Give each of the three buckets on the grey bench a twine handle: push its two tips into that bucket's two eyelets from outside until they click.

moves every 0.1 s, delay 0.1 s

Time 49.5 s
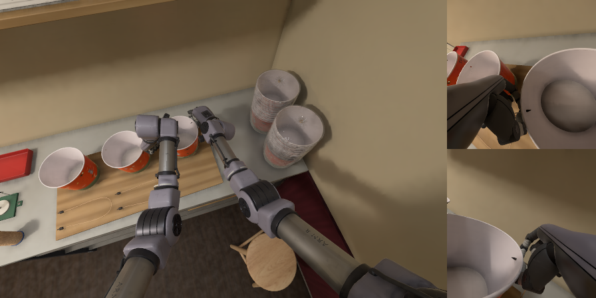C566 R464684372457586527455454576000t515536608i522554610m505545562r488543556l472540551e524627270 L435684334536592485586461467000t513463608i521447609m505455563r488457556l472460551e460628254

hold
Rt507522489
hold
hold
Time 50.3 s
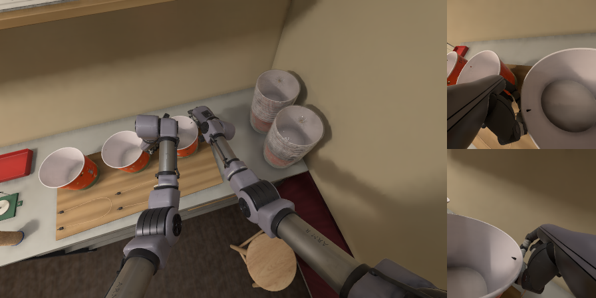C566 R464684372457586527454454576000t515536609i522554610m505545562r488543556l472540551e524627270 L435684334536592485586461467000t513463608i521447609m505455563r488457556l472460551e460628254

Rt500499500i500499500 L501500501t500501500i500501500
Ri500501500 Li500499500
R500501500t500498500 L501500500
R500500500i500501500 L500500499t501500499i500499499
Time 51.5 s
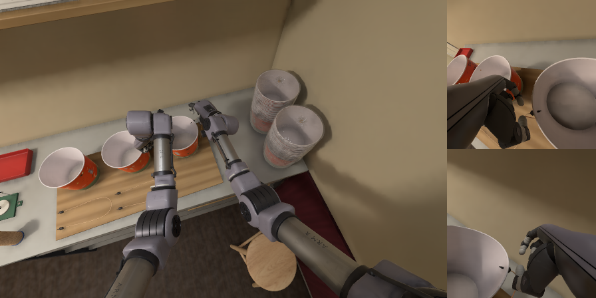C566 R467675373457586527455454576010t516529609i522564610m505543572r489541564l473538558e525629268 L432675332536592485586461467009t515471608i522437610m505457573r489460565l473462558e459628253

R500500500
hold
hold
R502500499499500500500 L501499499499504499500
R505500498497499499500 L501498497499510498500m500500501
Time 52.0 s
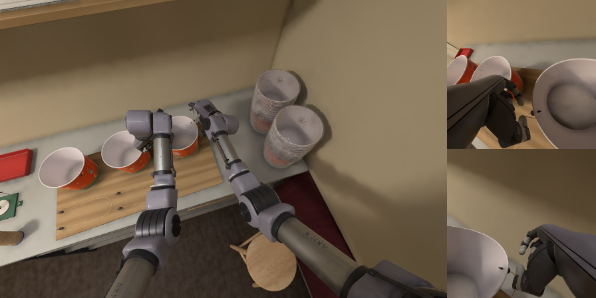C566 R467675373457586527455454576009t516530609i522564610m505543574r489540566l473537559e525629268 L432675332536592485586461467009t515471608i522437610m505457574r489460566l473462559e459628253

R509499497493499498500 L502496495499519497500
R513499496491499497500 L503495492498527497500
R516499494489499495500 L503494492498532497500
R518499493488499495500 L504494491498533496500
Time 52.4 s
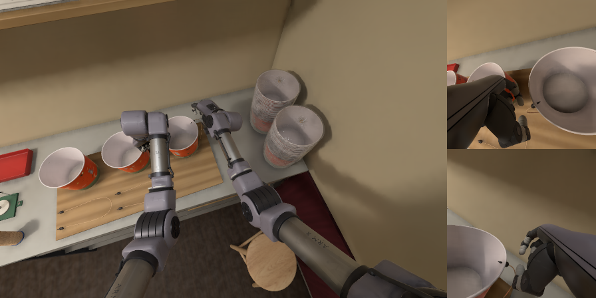C566 R472675371460590517452463580009t516530609i522564610m505543574r489540566l473537559e526630268 L433673329533590472570457444009t515471608i522437610m505457575r489460566l473462559e459629252

R518497493488499495500 L504494491498534496500
R518497493488499495500 L504494492499535496500
R517497492488499494500 L504495492499535496500
R517497491488499494500 L504496492499534496500
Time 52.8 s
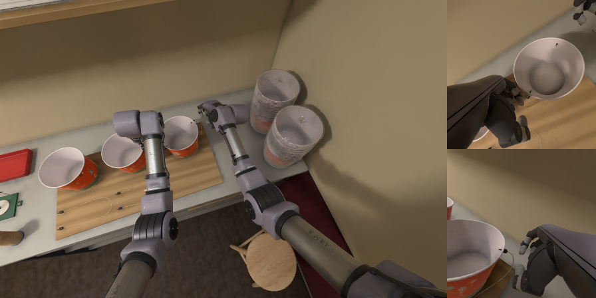C566 R479674367466594501449481584009t516530609i522564610m505543574r489540566l473537559e528630269 L434671325520588457533452418009t515471608i522437610m505457575r489460566l473462559e457630251

R518496490488500494500 L505497492499534497500
R519495489488500495500 L506497493500535497500
R519494488488500495500 L506498494500534497500
R520494487487501494500 L506499494500535497500
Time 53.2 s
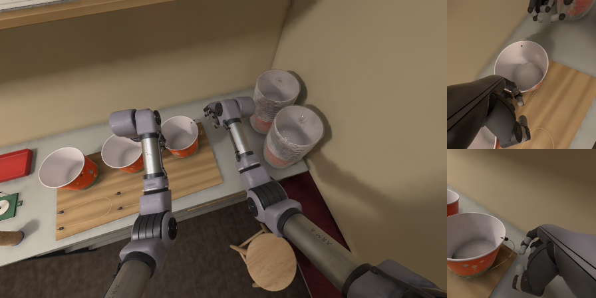C566 R487673362474595485448499585009t516530609i522564610m505543574r489540566l473538559e531630271 L435669322500587451488451413009t515471608i522437610m505457575r489460566l473462559e457630251

R521494487487502493500 L505500494500534498500
R522494485487502493500 L505501495501535498500
R522494484487502493500 L506503497501534499500
R522494484487503493500 L506505498501534499500
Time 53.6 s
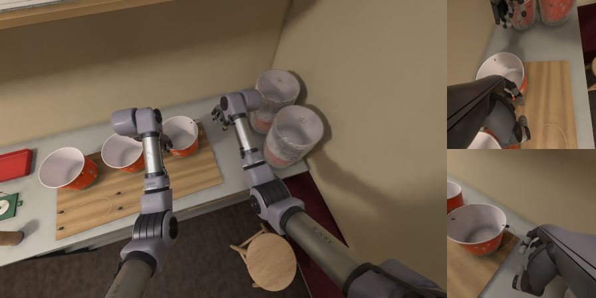C566 R497670356482593469451519585009t516530609i522564610m505543574r489540566l473537559e533630272 L437670320479588457447453429009t515471608i522437610m505457575r489460566l473462559e457630252

R522494484487503493500 L506506500502534499500
R520494484488502494500 L505507501502530499500
R515495487491502496500 L503506501502523500500
R510497492494501497500 L502504500501514500500
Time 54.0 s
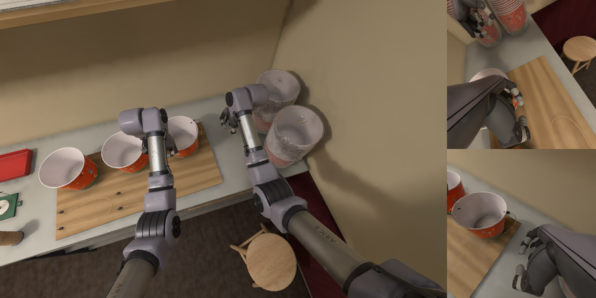C566 R506667349489588454457538582009t516530609i522564610m505543574r489540566l473537559e535630273 L439672321464589473421455459009t515471608i522437610m505457575r489460566l473462559e459629253

R505499496 L501502500500507500500
hold
hold
hold
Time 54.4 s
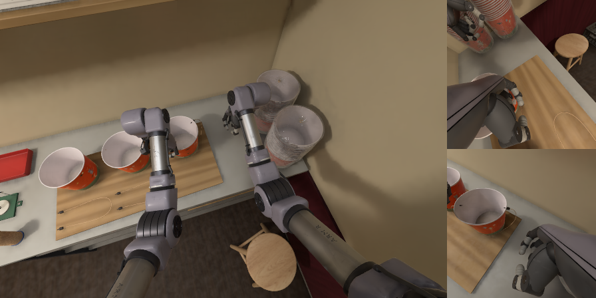C566 R507667347490586451459542581009t516530609i522564610m505543574r489540566l473538559e536630274 L439673321461589476417455466009t515471608i522437610m505457575r489460566l473462559e460629253

hold
B499504499
B498509498
B496516496
B494523495
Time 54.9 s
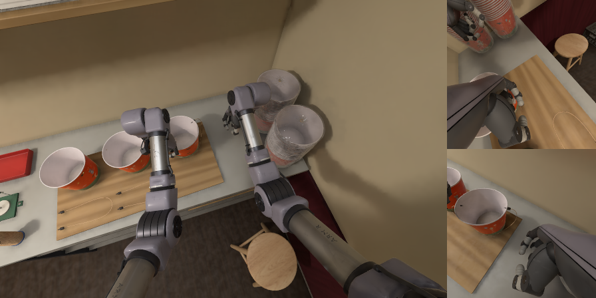C564 R512662348490586451459542581009t516530609i522564610m505543574r489540566l473538559e540625274 L443668322461589477417455467009t515471608i522437610m505457575r489460566l473462559e464624254

B492530493
B491537492
B490542491
B489548489
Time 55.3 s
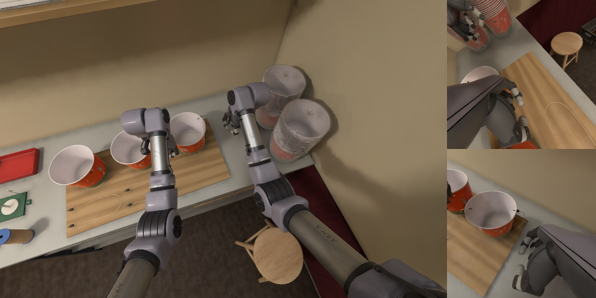C565 R506668345489586451460542582009t516530609i522564610m505543574r489540566l473537559e534631272 L437674320461589477417455468009t515471608i522437610m505457575r489460566l473462559e458630252

B487553488
B486557487
B486560486
B485566485
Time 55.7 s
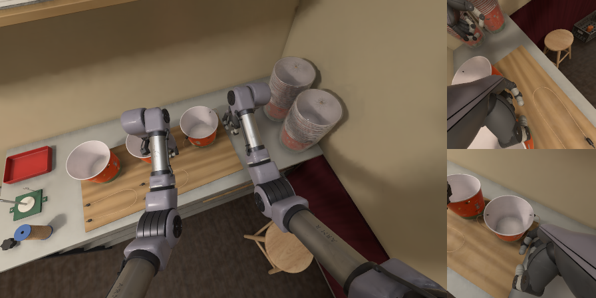C565 R506663347489586451460542582009t516530609i522564610m505543574r489540566l473538559e536626274 L437669322461589477417455468009t515471608i522437610m505457575r489460566l473462559e460625255

B484568485
B483571484
B483572483
B482575483
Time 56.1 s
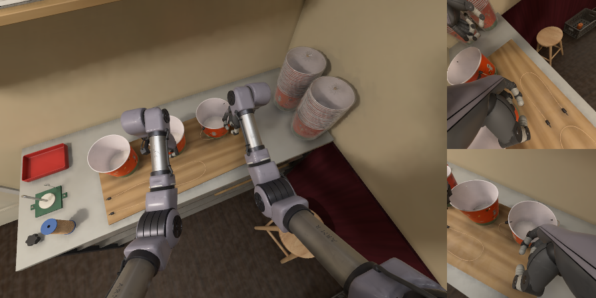C565 R505665344490586451459542581009t516530609i522564610m505543574r489540566l473537559e536628272 L436671318461589477417455467009t515471608i522437610m505457575r489460566l473462559e460627252

B482575483
B483574483
B483573483
B483573484
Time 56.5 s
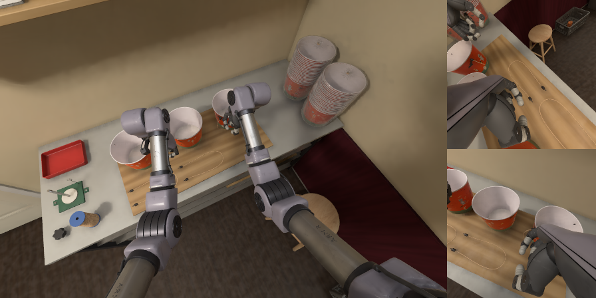C566 R506668344489586451460542582009t516530609i522564610m505543574r489540566l473537559e537631272 L438674318461589477417455467009t515471608i522437610m505457575r489460566l473462559e461629252

B483570484
B484568485
B485564485
B486562486
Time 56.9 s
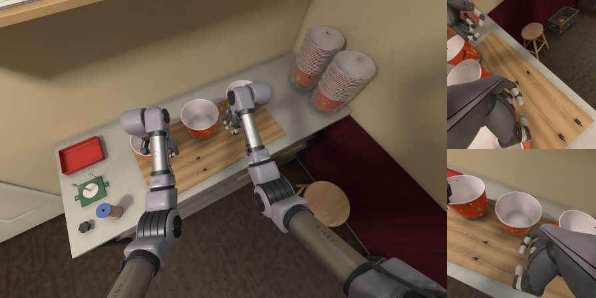C565 R505670346490586451460542582009t516530609i522564610m505543574r489540566l473537559e535633274 L436677321461589477417455467009t515471608i522437610m505457575r489460566l473462559e459632254

B486557487
B487551489
B489546490
B491540491
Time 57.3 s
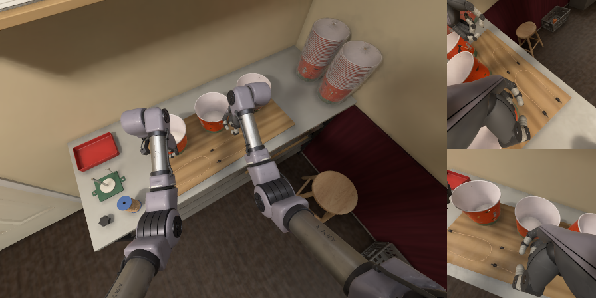C565 R507666351489586451460542581009t516530609i522564610m505543574r489540566l473537559e537629278 L438672325461589477417455467009t515471608i522437610m505457575r489460566l473462559e461628258

B492535492
B493529493
B494523495
B496515496
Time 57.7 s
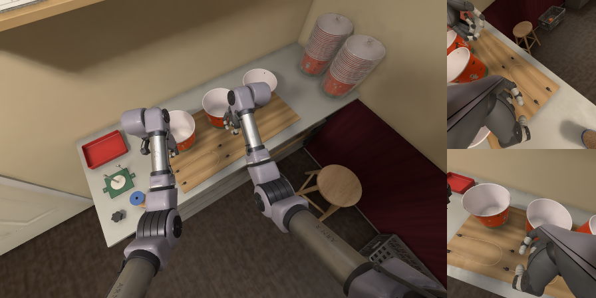C564 R512665351489586451460542582009t516530609i522564610m505543574r489540566l473537559e541628278 L443671326461589477417455468009t515471608i522437610m505457575r489460566l473462559e464627258

B498509498
hold
hold
hold
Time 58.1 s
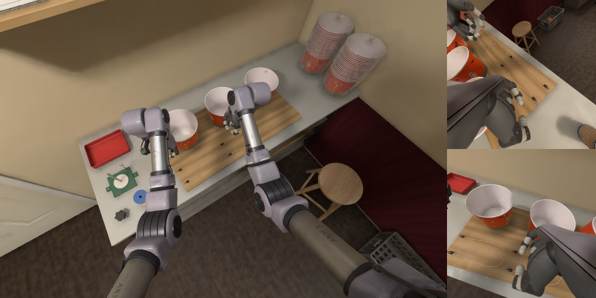C565 R512665349490586451459542581009t516530609i522564610m505543574r489540566l473538559e541628275 L444671322461589476417455466009t515471608i522437610m505457575r489460566l473462559e465627254

hold
hold
hold
hold
R500506502502500500500 L500502500500505500500
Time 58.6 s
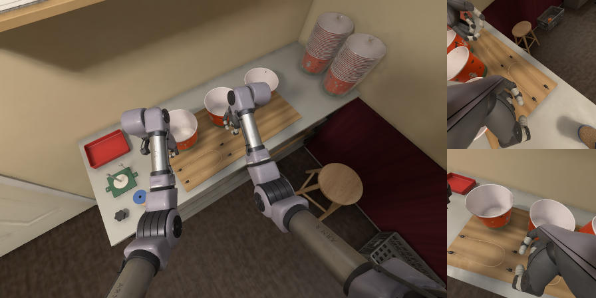C565 R512665349490586451459542581009t516530609i522564610m505543574r489540566l473538559e541628275 L444671322461589476417455466009t515471608i522437610m505457575r489460566l473462559e465627254

R501514505504500499500 L500505500500511499500
R501527508508501499500 L500509499501519498500
R502537511512502499500 L499513499501527497500
R503544511515502499500 L498515498501532497500
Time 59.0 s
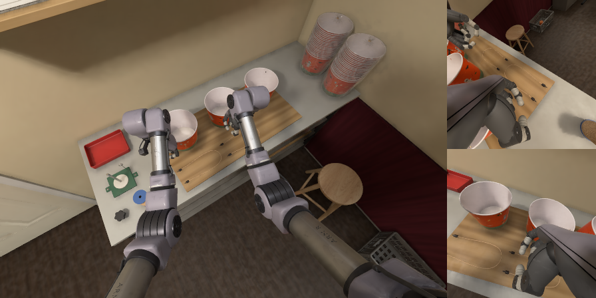C565 R513671351491589456459537583009t516530609i522564610m505543574r489540566l473537559e541629274 L444673323459590483413456479009t515471608i522437610m505457575r489460566l473462559e465626255

R503545512517502499500 L498515499501534497500
R503545511518502499500 L497515499501534496500
R504544508518502499500 L496515500501533496500
R504538505516502499500 L496513500501528496500
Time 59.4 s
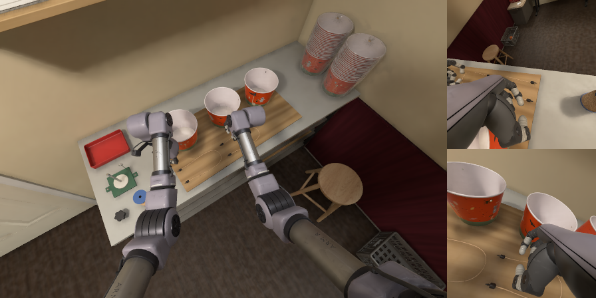C565 R514689357491597476462519591009t516530609i522564610m505543574r489540566l473537559e542634268 L443679323461592504410461521009t515471608i522437610m505457575r489460566l473462559e464626255

R503529504513501500500 L497510500500521496500
R501517503508501500500 L498505501500512497500
R501507502 L499502501500505499500
hold
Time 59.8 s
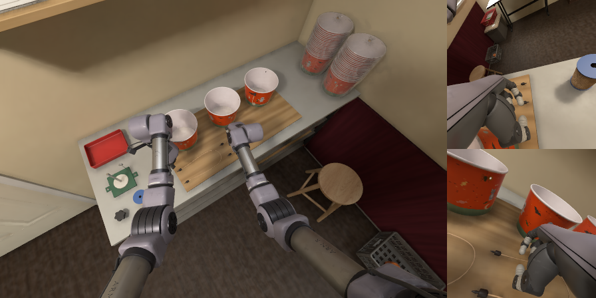C565 R515701359491599493463503593009t516530609i522564610m505543574r489540566l473537559e544638263 L442684323468594515419465548009t515471608i522437610m505457575r489460566l473462559e462625256

hold
hold
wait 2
R495500499
R490501498500499500500
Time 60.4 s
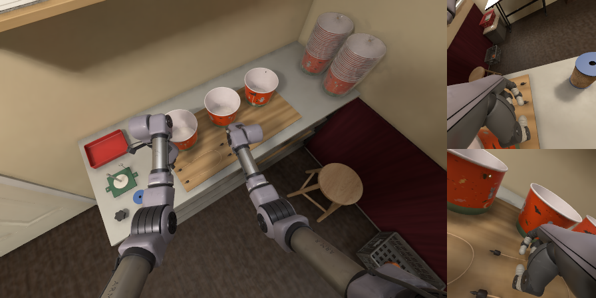C565 R515702359491599494464503593009t516530609i522564610m505543574r489540566l473537559e544638262 L442684324469594516420465549009t515471608i522437610m505457575r489460566l473462559e462625256

R482503497
R477507496501498500500
R478511496
R483515497t500501500i500497500
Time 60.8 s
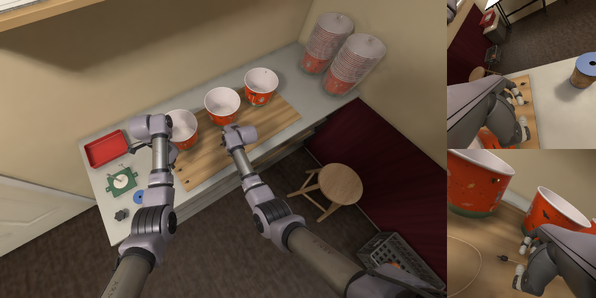C565 R509703358491599494462502593009t516530609i522564610m505543574r489540566l473537559e540637262 L442684324469594516420465548009t515471608i522437610m505457575r489460566l473462559e462625256

R490515499t500504500i500494500
R496514499
R499510499t500504499i500494499
R501506500i500494499
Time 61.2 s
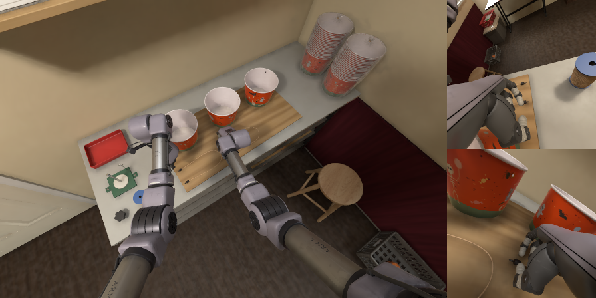C565 R504709357492599494462502592004t516532609i522559610m505543574r489540566l473537559e537634264 L442684324469594516420465548009t515471608i522437610m505457575r489460566l473462559e462625256

Rt500502500i500494500
Rt500498500i500499500
Rt501508496i499493495m500500499r500500499l500500499
Rt503517490i499485488m500500497r500500497l500500497
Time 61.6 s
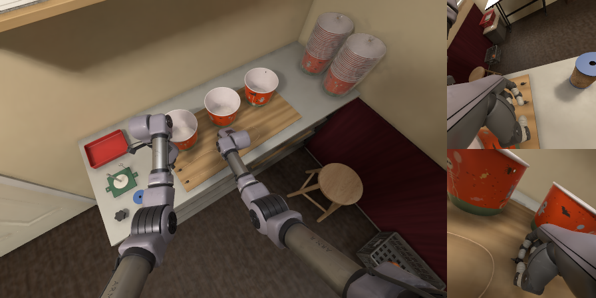C565 R504710357491599495462502592000t516533609i521554610m505543574r489540566l473537559e538634265 L442684324469594516420465548009t515471608i522437610m505457575r489460566l473462559e462625256

Rt504524486i499480484
Rm500500497r500500497
R500499500t504524487i498478483m500500497r500500497l500500498
R500495500m500500497l500500498
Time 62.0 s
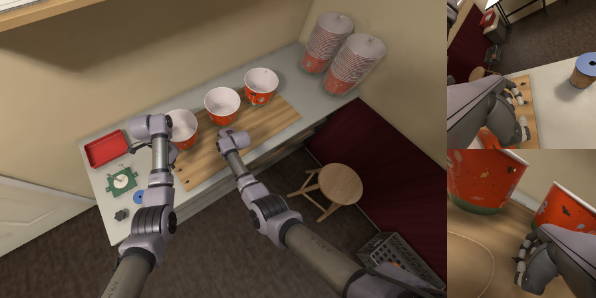C565 R504711357491599495462502592000t515536607i521554609m505543571r489540563l473537557e538634265 L442684324469594516420465548009t515471608i522437610m505457575r489460566l473462559e462625256

R500490500t504523486i498478482m500500497r500500497l500500498
R499482500499500501500m500500497r500501497l500501498 L501501499499501499500
R499476499498500503500 L503504497
R498467497495500507500m500500497r500501497l500501498 L510511491496504497500
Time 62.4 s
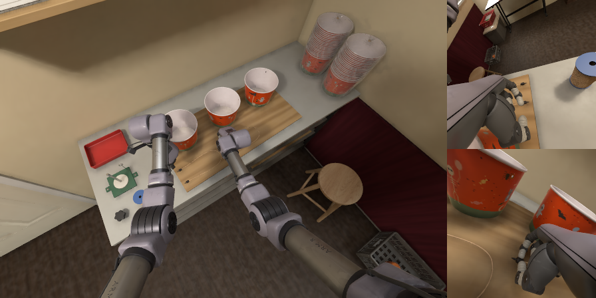C565 R504707357491599494462502592000t514536608i521554610m505543567r489540559l473538554e538635263 L442684323469594515420466549009t515471608i522437610m505457575r489460566l473462559e462625257

R497461493491500512500 L518520484494507494500
R497451491487499518500 L525527478492509492500
R497447489484499522500t506523486m500501499r500501499l500501499 L528530475491511492500
R497449489485499522500 L527529475491511493500
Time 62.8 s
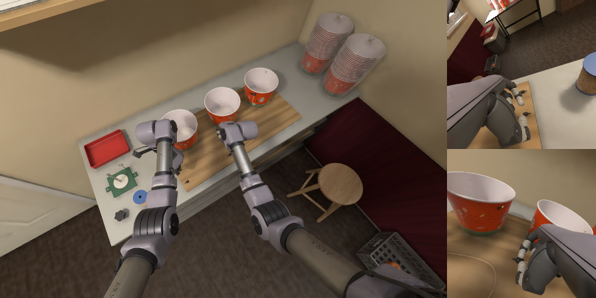C565 R502691354475595483461506592000t514536608i521554610m505543564r488541556l473539552e540637261 L449691317477597510422475558009t515471608i522437610m505457575r489460566l473462559e464626255

R497459491487499518500 L522523480493508495500
R497474494491499512500 L514514487496505497500
R499488498495500507500 L507506494
R500497499 L501502498
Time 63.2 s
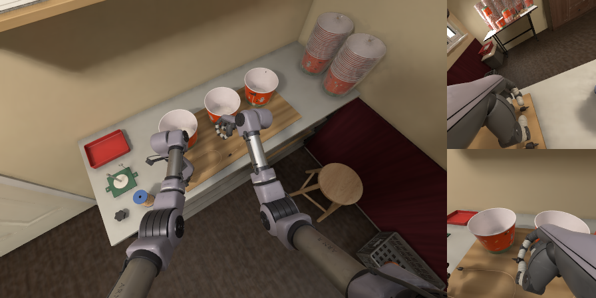C565 R500673350454583468458512590000t514537608i521554610m505544563r488542556l472540552e546638264 L459701309485599503429488569009t515471608i522437610m505457575r489460566l473462559e467626255

hold
R500500500
hold
hold
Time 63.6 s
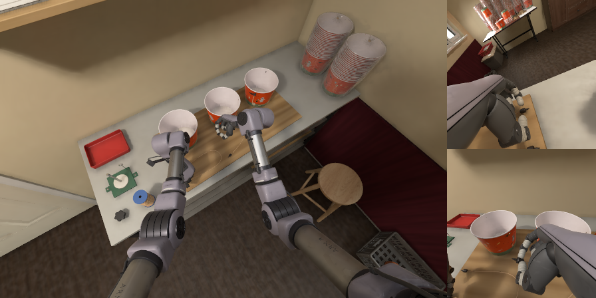C565 R500672349452581466458512590000t514537608i521554610m505544563r488542556l472540552e547638264 L459702308486599503429488569009t515471608i522437610m505457575r489460566l473462559e467627254

hold
B501497500
B503489500
B507477500
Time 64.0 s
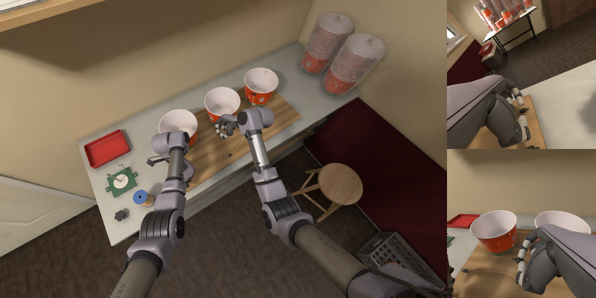C565 R500672350451581466458512590000t514537608i521554610m505544563r488542556l472540552e547638265 L459702308486599503429488569009t515471608i522437610m505457575r489460566l473462559e467627254

B511465500
B514455500
Rt507522486i498477481m500501499r500501500l500501499 B516447500
B518441500
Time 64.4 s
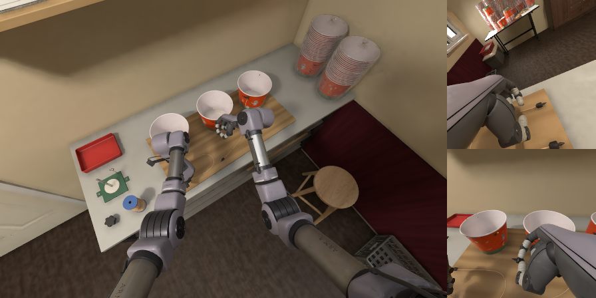C565 R501677349451581467459512591000t514537608i521554610m505544563r488542556l472540552e547643264 L459706308486599503430488570009t515471608i522437610m505457575r489460566l473462559e467631254

B519437500
B520435500
B520436500
B518441500
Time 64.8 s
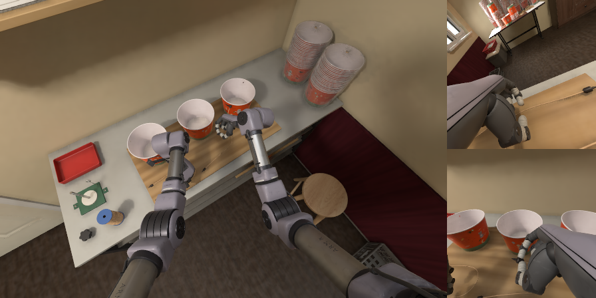C566 R496679351451581467459512590000t514536608i521554610m505545562r488543556l472540551e542644265 L454708310486599503430488570009t515471608i522437610m505457575r489460566l473462559e462633256

B516445500
B514453500
L499500499 B511462500
B508474500
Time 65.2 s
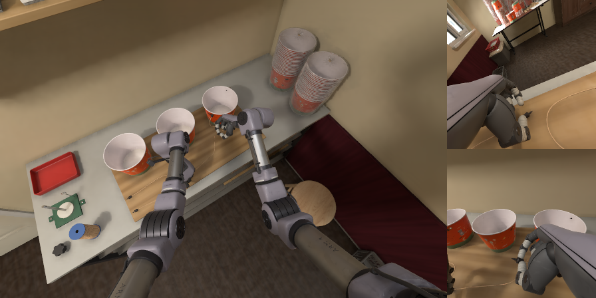C565 R498678345452581466458512590000t514536608i521554610m505545562r488543556l472540551e545643260 L457707304486599503429488569009t515471608i522437610m505457575r489460566l473462559e465632250

B504487500
hold
hold
hold
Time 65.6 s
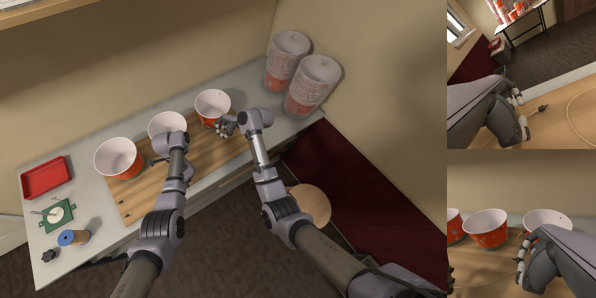C565 R495676342451581467459512590000t514536608i521554610m505545562r488543556l472541551e541642257 L453705301486599503429488570009t515471608i522437610m505457575r489460566l473462559e461630247

hold
hold
hold
hold
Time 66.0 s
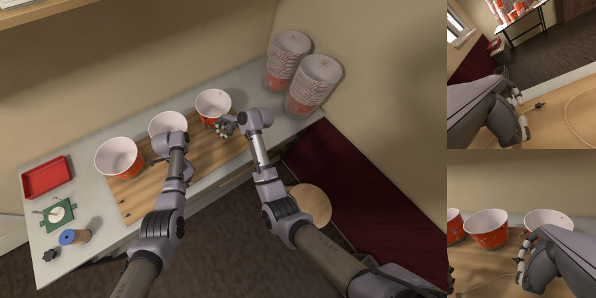C566 R495676342451581467459512590000t514536608i521554610m505545562r488543556l472540551e541642257 L453705301486599503429488570009t515471608i522437610m505457575r489460566l473462559e461631247

hold
hold
hold
Rt508523486i499477480
hold
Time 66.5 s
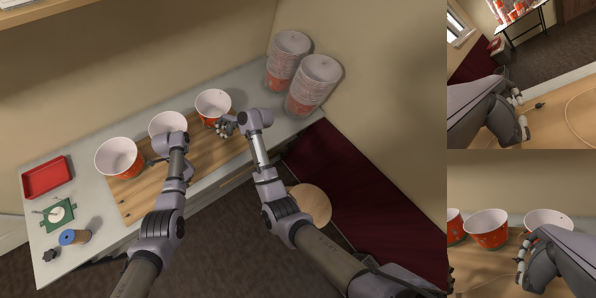C566 R495676342451581467459512590000t514536608i521554610m505545562r488543556l472540551e541642257 L453705301486599503429488570009t515471608i522437610m505457575r489460566l473462559e461631247

hold
hold
L498501497500499500500
L496504492
L494509487500498500500
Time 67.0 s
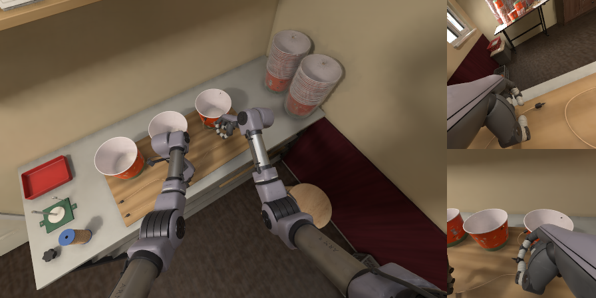C566 R495676342451581467459512590000t514536608i521554610m505545562r488543556l472540551e541642257 L453705301486599503429488569009t515471608i522437610m505457575r489460566l473462559e461631247

L493513484500497500500t500498500i500502500
L494516487t500495500i499505500
L497516493500499500500
L499513498i499505500
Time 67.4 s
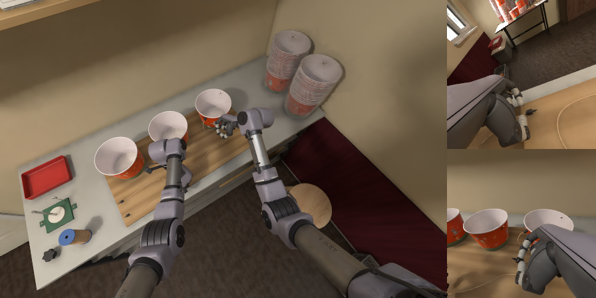C566 R495676342451581467459512590000t514536608i521554610m505545562r488543556l472541551e541642257 L450710296486599503427488567006t515469608i522439610m505457575r489460566l473462559e460636242

L499509500t500498500i499505500
Lt500498500i499505500
L500502500t500497500i500505500
Lt501497498i500504497m500500499
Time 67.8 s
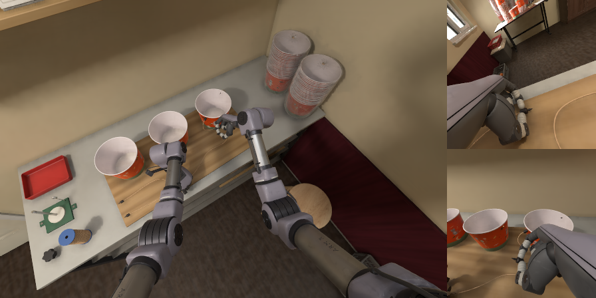C566 R495676342451581467459512590000t514536608i521554610m505545562r488543556l472541551e541642257 L450714295486599502427488567000t515465609i522445610m505457575r489460566l473462559e459635242

Lt502487492i499512491m500500497r500500498l500500498
Lt504479486i499519484r500500497
Lt504477485i498520483m500500497l500500497
L500499500t504476486i498522483m500500497r500500497
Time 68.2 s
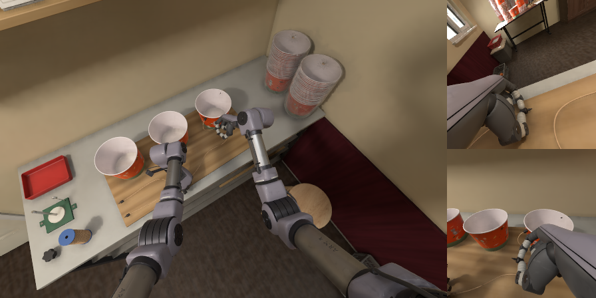C566 R495676342451581467459512590000t514536608i521554610m505545562r488543556l472541551e541642257 L450715295486599503427488567000t515464608i522446609m505457572r489460564l473462558e459635242

L500495500m500500497r500500497l500500498
L500490500500499500500m500500497l500500498
L500484500t505477485i498523482m500500497r500500497l500500498
R501501501500501499500 L500480501499497501500
